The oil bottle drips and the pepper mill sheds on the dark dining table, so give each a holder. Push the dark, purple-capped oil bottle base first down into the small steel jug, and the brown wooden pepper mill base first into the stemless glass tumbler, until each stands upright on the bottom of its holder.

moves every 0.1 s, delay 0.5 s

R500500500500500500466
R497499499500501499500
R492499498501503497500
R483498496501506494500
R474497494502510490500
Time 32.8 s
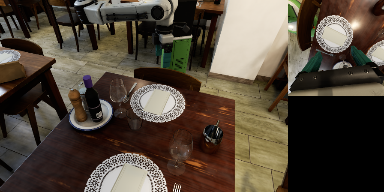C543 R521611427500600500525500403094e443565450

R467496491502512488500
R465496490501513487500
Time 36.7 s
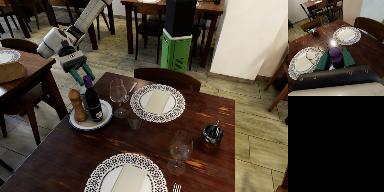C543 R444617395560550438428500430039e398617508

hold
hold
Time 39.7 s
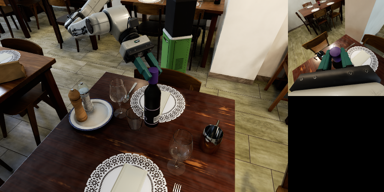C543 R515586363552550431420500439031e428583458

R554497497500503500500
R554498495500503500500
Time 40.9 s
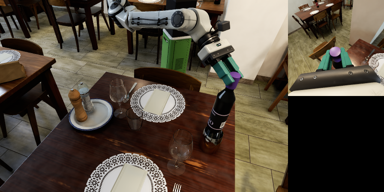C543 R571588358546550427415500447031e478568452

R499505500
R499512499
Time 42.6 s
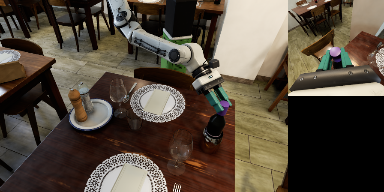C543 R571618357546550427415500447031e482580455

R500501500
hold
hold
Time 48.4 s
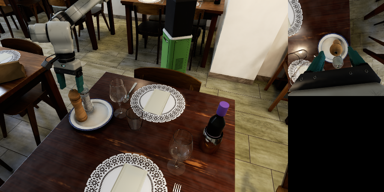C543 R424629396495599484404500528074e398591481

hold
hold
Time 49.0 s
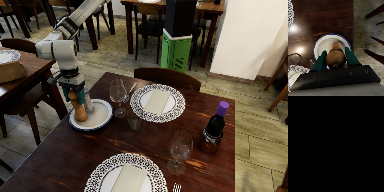C543 R424645395495599484404500528056e400597483

hold
R501500500500500500460
R501500500500500500490
R500500500500500500490
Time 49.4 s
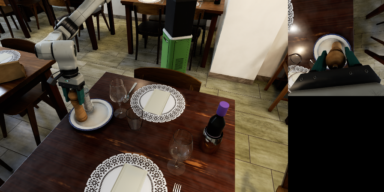C543 R424644395495599484404500528056e400597483

R500500500499500500490
hold
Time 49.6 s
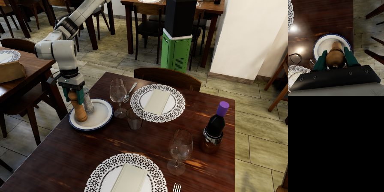C543 R424644395495599484404500528049e400597482

hold
hold
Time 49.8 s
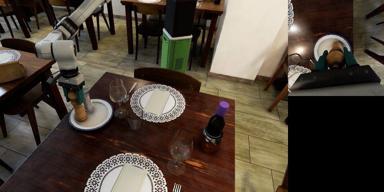C543 R424644395495599484404500528048e400597482

hold
hold
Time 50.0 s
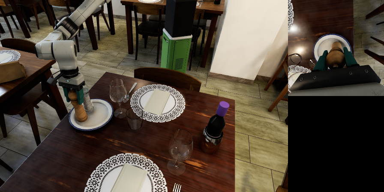C543 R424644395495599484404500528048e400597482

R500492500
R501483500
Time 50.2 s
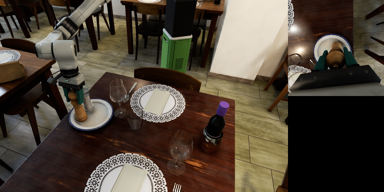C543 R424644395495598483404500528048e400597483

R503468500500499500500
R508458498
R521457494500498500500
R535464490500496500500
R545473485500494500500
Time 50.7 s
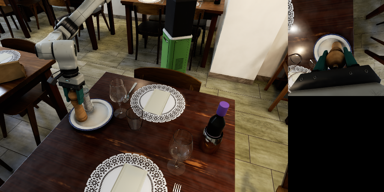C543 R424644395495598483404500528048e400597483

R548480481500494500500
R550487479500494500500e534488472
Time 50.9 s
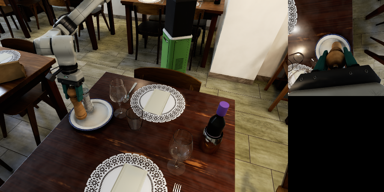C543 R425638395495598483404500527048e399594482

R550490479500494500500
R551492481500494500500
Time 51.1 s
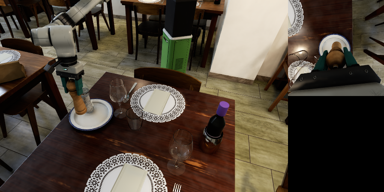C543 R428628394495598483404500526048e400589478

R552492485500494500500
R554493492499494500500
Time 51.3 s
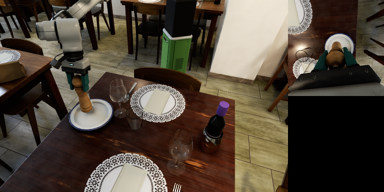C543 R440622390496598483402500521048e407583470

R554494499499494500500
R551497508500495500500
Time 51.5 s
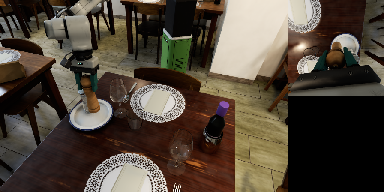C543 R448620386497598483402500518048e411582467

R545501514500495499500e521507495
R531505513
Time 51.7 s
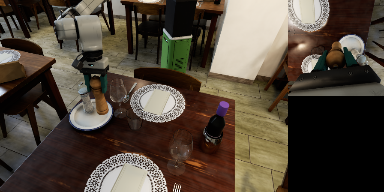C543 R461618381497599483401500512048e423578459

R516506509500498500500
R507505505
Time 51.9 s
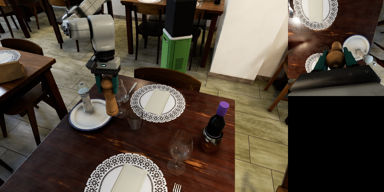C543 R470617380498599483400500509048e426577457

R504503502
hold
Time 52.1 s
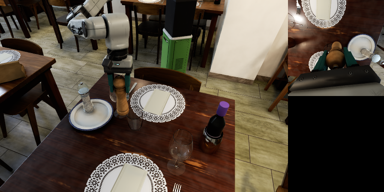C543 R481616381499598483400499505048e432576455

hold
hold
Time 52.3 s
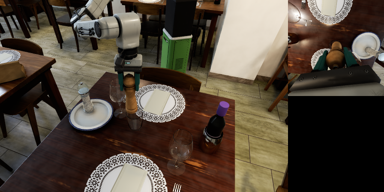C543 R489617384500598482400500502048e435579455

hold
hold
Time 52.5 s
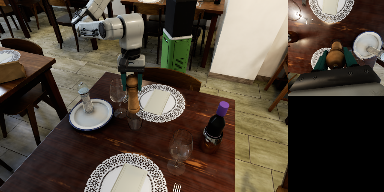C543 R490618385499598483400500502048e435579455

R499499501
hold
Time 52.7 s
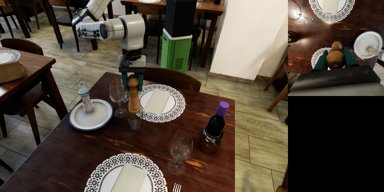C543 R490619385499598483400500502048e436579455

hold
R500499500
hold
R500500500
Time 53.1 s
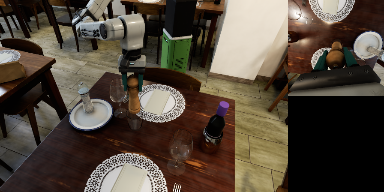C543 R490619385499598483400500502048e436579455

R500505500
R500510501
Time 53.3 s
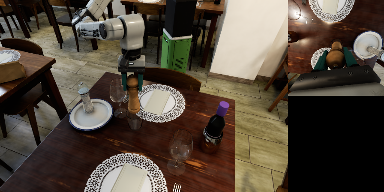C543 R490619385499598483400500502048e435580455

R499515501
R500519500
R500525500
R500528500
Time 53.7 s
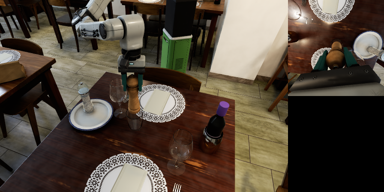C543 R490620385500598483400500502048e435580455

R500530501
R500530501
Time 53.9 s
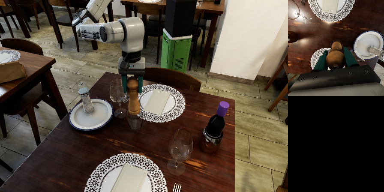C543 R490622385500598483400500502048e435581455

R500524500
R500516500
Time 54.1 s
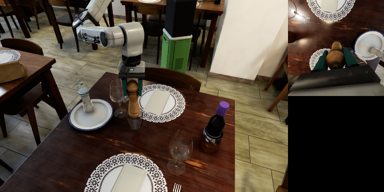C543 R490628385499598483400500502048e436584456

R500510500
R500507501
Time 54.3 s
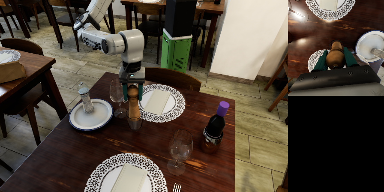C543 R490634385500599483400500502048e436587457

R500504501
hold
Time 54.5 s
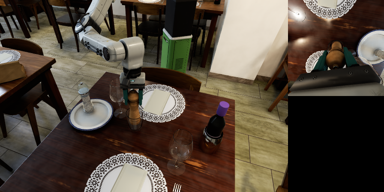C543 R490640385499599483400500502048e436589458

hold
R500502500500500500514
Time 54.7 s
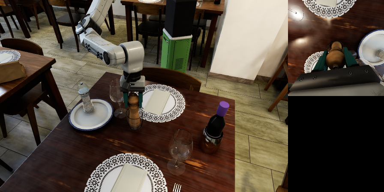C543 R490643385499598483400500502048e436590459

hold
hold
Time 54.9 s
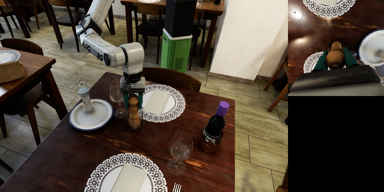C543 R490643385499598483400500502048e436591459

hold
R500502501
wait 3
R501497501500500500512
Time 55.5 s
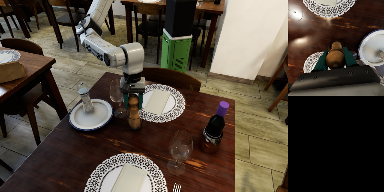C543 R490643385499599483400500502050e437591459

R501491502
R500481503
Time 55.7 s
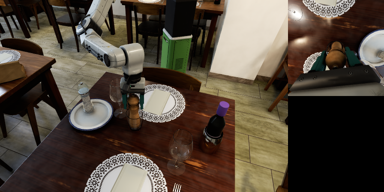C543 R490644385499598483400500502062e436591459

R499471505
R500461507e495489497
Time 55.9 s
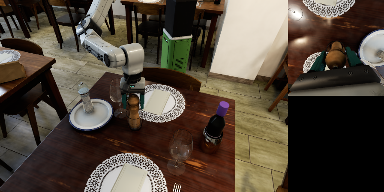C543 R490644385499598483400500502062e436591459

R500455507
R500455508
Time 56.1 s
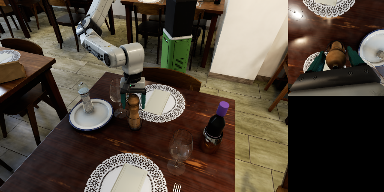C543 R490642386499598483400500502074e436590459

R500457507
R501466506
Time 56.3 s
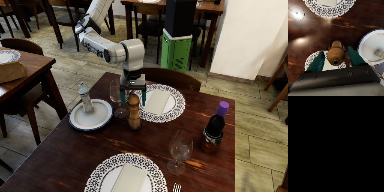C543 R490637387500598483400500502074e435588458

R501477504
R500487503e497489498
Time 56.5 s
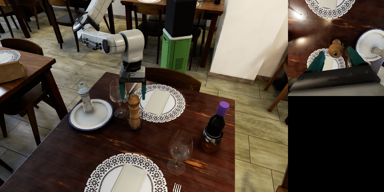C543 R490627388499598482400500501074e434586457

hold
hold
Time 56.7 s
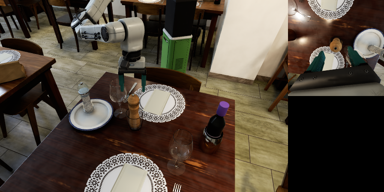C543 R490620390499598482400500502074e433583457

hold
hold
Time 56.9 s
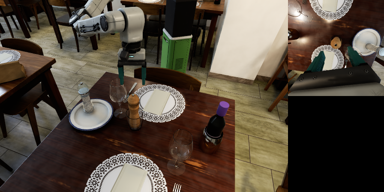C543 R490613391499598482400500502074e432578455

hold
R501500500
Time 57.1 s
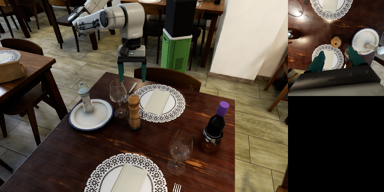C543 R490611391499598482400500501074e432577455

hold
hold
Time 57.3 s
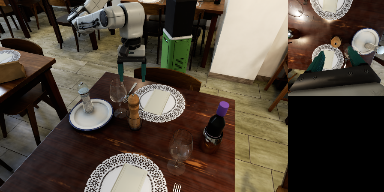C543 R490612391499598483400500502074e432577455

hold
hold
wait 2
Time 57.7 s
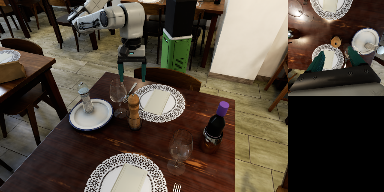C543 R490612391499598483400500502074e432577455

hold
hold
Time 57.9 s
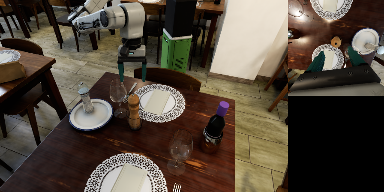C543 R490612391499598483400500502074e432577455

hold
hold
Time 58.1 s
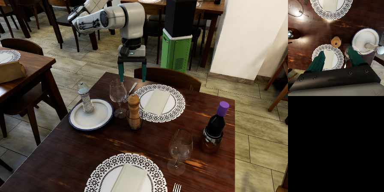C543 R490612391499598483400500502074e432577455

hold
hold
